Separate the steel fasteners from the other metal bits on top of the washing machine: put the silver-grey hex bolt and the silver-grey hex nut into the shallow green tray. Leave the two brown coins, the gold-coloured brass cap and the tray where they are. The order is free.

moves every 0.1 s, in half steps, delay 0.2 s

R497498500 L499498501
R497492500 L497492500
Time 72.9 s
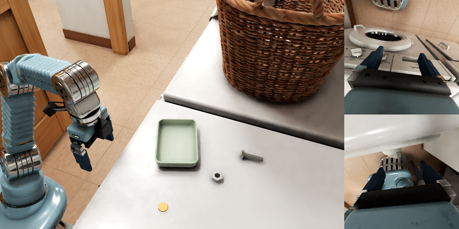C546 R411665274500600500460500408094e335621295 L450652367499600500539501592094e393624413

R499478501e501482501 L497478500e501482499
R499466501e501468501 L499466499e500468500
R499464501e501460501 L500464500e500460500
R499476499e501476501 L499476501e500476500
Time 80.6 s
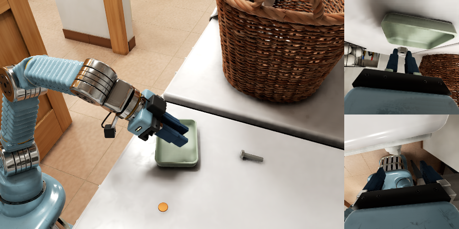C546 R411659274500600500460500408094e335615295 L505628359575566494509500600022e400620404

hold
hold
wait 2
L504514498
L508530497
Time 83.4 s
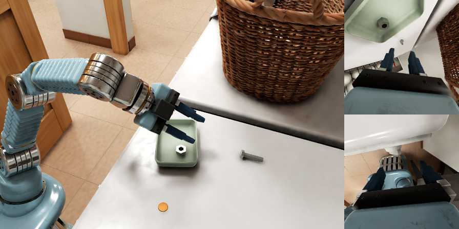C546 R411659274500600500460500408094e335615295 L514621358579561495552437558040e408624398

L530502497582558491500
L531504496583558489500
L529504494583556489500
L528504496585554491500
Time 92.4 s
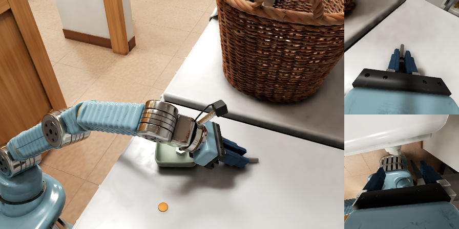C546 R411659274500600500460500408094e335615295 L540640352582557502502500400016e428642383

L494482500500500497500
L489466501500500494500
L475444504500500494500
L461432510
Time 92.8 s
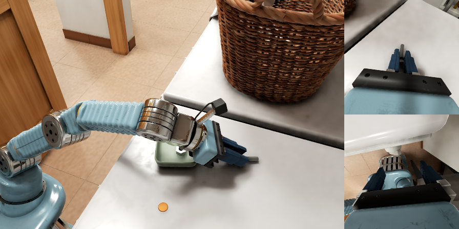C546 R411659274500600500460500408094e335615295 L539636352583556502502500400016e428642382

L442434522500500503500
L425450535499500510500
L413472542501502511500
L409492547499502510500
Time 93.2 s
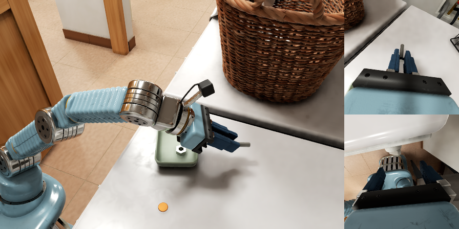C546 R411659273500600500460500408094e335615295 L530625355582557502502500400016e422635386

L407506551499500507500
L410512551499500507500
L420514543
L431512537500502506500
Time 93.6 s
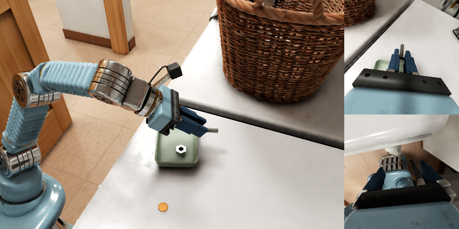C546 R411659274500600500460500408094e335615295 L512626365580561501502500400016e405622406

L447508528
L461504522
L475502512
L483500506
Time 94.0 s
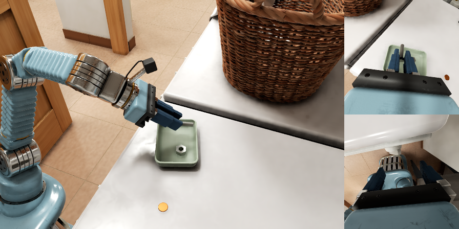C546 R411659274500600500460500408094e335615295 L501628371578562500501500400016e395619415

hold
hold
hold
hold
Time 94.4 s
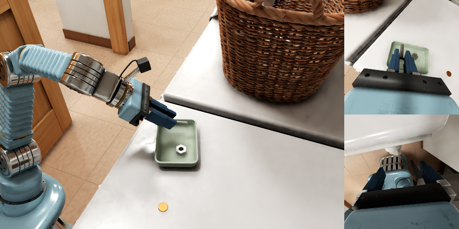C546 R411659274500600500460500408094e335615295 L500628372578563500501500400016e393618417

L503512500
L507528498500498497500
L507538498501498496500
L504532498
L500524500
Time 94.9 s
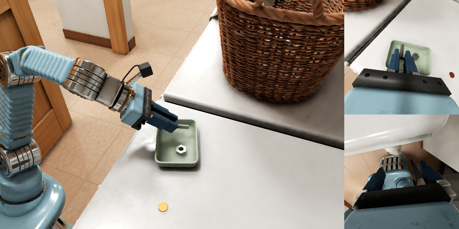C546 R411659274500600500460500408094e335615295 L501633372579561501502500400016e393618417

L500516500
L499508501
hold
hold
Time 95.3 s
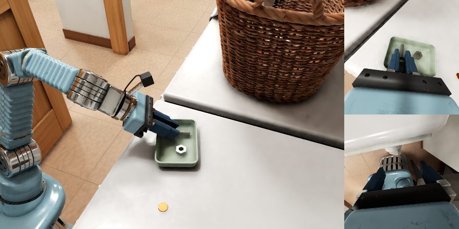C546 R411659274500600500460500408094e335615295 L501638371579561501502500400016e392618418

hold
L497498500500500500515
L499498499500500500512
hold
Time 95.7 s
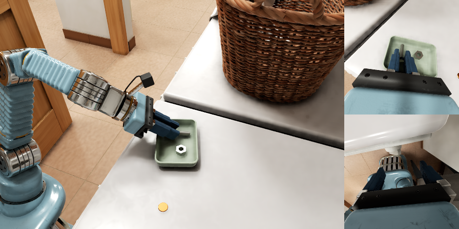C546 R411659274500600500460500408094e335615295 L501638372579561501502500400026e392618418

hold
L496486502
L490466502
L479442500
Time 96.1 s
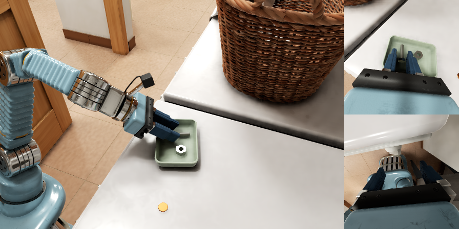C546 R411659274500600500460500408094e335615295 L501637372579561501502500400028e392618418

L463424499
L443418500500500500540
L422426499500500500540
L414440500500500500540
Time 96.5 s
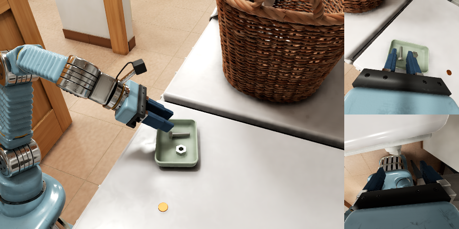C546 R411659274500600500460500408094e335615295 L495625371579561501501500400037e391618418

L418458498500500500540
L433472499500500500528
L453482501
L473490500
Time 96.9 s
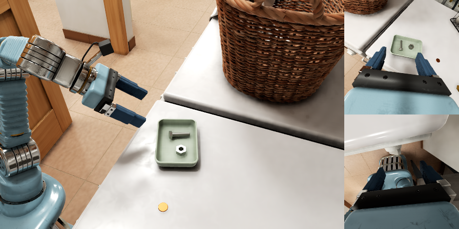C546 R411659274500600500460500408094e335615295 L480616371579561501501500400093e384617422

L487494499
hold
hold
L499498501
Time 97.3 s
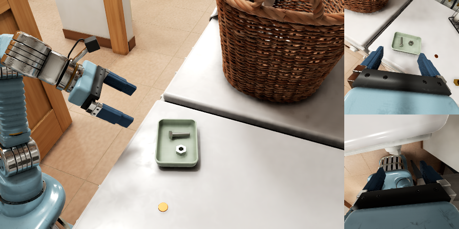C546 R411659274500600500460500408094e335615295 L476615371579561501501500400093e383617423

hold
hold
hold
hold
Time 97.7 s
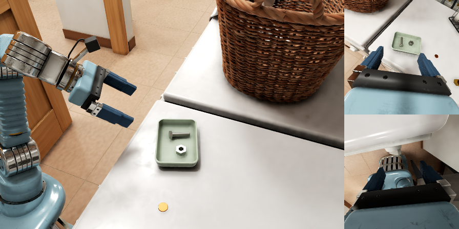C546 R411659274500600500460500408094e335615295 L476615371579561501501500400093e383617423

hold
hold
hold
hold
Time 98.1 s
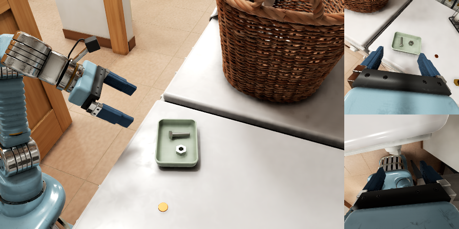C546 R411659274500600500460500408094e335615295 L476615371579561501501500400093e383617423

done
